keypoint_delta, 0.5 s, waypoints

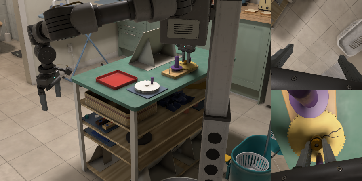R 335 777 2052, 0 100 0, -75 0 66, 25. L -354 612 1165, 0 100 0, -23 0 -97, 110. Base. Camera 846, 0 44 90, 100 1 0

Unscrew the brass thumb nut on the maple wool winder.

R499501500512500491488500510 L500500500 B500500500
